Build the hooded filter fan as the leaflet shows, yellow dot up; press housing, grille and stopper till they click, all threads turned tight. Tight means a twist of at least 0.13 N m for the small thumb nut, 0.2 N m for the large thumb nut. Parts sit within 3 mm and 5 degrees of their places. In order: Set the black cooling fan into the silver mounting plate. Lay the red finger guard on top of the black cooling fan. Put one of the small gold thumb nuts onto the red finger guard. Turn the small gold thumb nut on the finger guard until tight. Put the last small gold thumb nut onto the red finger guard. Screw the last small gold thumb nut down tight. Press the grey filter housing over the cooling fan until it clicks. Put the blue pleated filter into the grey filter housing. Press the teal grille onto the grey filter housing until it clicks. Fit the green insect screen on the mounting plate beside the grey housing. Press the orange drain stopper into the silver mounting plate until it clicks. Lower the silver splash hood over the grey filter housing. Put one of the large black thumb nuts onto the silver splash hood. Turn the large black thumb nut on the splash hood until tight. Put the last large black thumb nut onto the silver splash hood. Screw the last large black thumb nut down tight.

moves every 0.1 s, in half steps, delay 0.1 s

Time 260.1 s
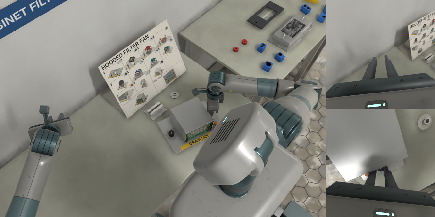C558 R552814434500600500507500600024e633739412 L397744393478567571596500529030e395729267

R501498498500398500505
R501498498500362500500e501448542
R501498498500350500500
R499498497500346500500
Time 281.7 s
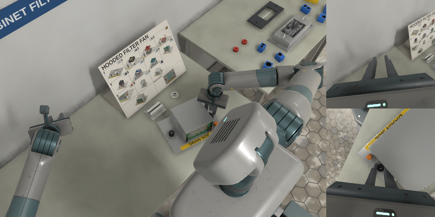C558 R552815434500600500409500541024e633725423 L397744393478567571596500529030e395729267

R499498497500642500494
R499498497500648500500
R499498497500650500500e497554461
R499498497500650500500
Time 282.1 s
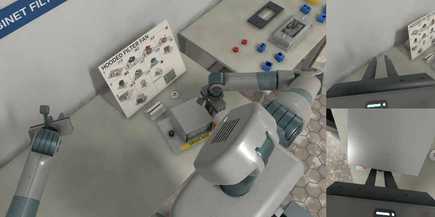C558 R552815434501600500451500587024e634729419 L397744393478567571596500529030e395729267

R499498497502636501500
R498498499502560501500
R498498499500470500510
R498498499500398500506
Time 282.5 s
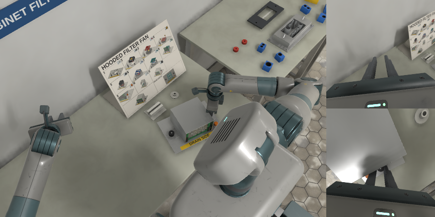C558 R552815434500600500517500599024e634736414 L397743393478567571596500529030e395729267

R498498499500362500500
R501498498500350500500e498456536
R501498498500346500500
R502498497500346500500
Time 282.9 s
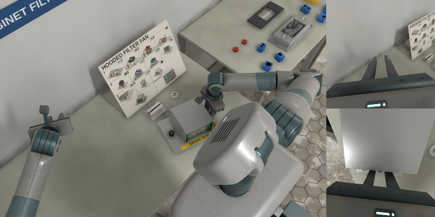C558 R552815434501600500449500586030e633730419 L397744393478567571596500529030e395729267

R502498497500360500500
R502498497499438502500
R501496498500528500489
R499498497500602500500
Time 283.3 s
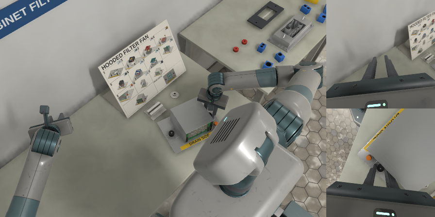C558 R552815434500600500409500541030e633724423 L397744393478567571596500529030e395729267

R499498497500638500500e501544470
R499498497500652500500
R499498497500656500493
R499498497500656500504
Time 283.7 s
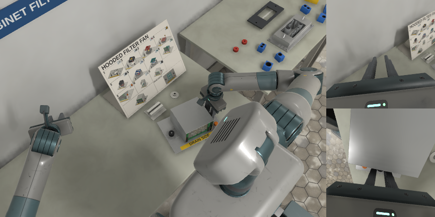C558 R552815434501600500456500590025e633729419 L397744393478567571596500529030e395729267

R499498497502642501500
R499498497500564500500
R498498499500474500510e496496507
R498498499500400500505
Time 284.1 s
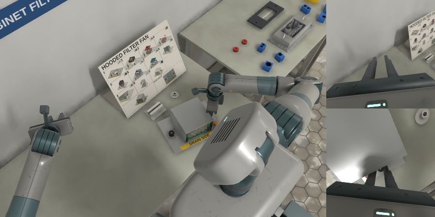C558 R552815434500600500516500599034e634736414 L397744393478567571596500529030e395729267

R501498498500364500500
R501498498500350500500
R501498498500346500500
R501496498500346500500
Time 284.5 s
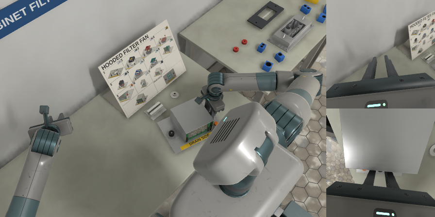C558 R552815434501600500449500586030e633730419 L397744393478567571596500529030e395729267

R504496498500360500500
R502498497500438500500e498490508
R502498497500528500489
R499498497499602502500
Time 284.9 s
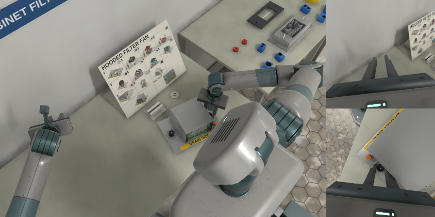C558 R552815434501600501409500541030e633724423 L397744393478567571596500529030e395729267

R499498497500638500500
R499498497500650500500
R499498497502654501500e501552463
R499498497502656501500
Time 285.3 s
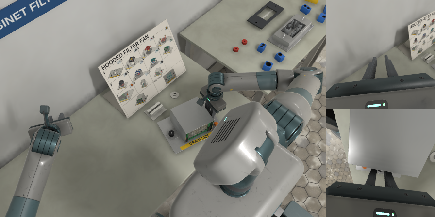C558 R552815434501600500457500590023e633728420 L397744393478567571596500529030e395729267

R499498497502642501500
R498498499502566501500
R498498499502476501510
R498498499500402500507
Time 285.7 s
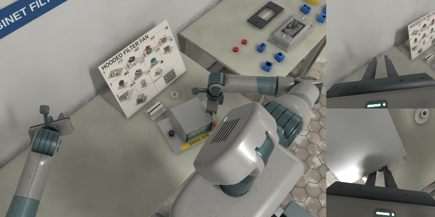C558 R552815434501600500518500598023e634736414 L397744393478567571596500529030e395729267

R498498499500368500500e497460533
R501498498500356500500
R502498497500354500500
R504498498500352500500
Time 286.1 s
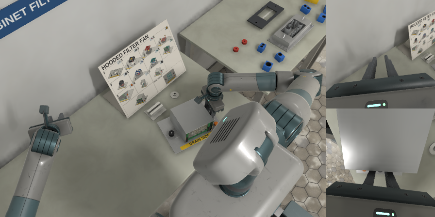C558 R552815434501600500453500588030e633730419 L397744393478567571596500529030e395729267

R504498498500358500500
R501498498500396500500
R501496498500440500500
hold
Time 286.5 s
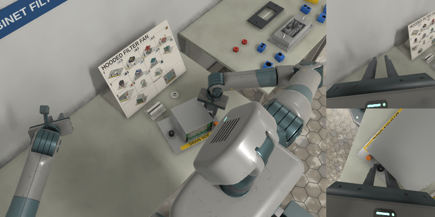C558 R552815435501600501407500537030e633724423 L397744393478567571596500529030e395729267

hold
R499498495500498500500
hold
hold
R499498497500544500489
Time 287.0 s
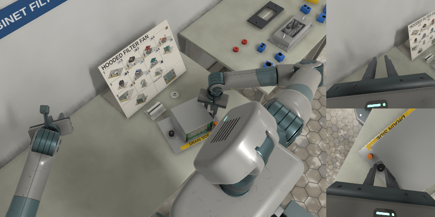C558 R552815435500600500405500531030e633723424 L397744393478567571596500529030e395728267

R499498497500588500500e500528484
R499498497501626498500
R499498497501642498500
R499498497500648500494
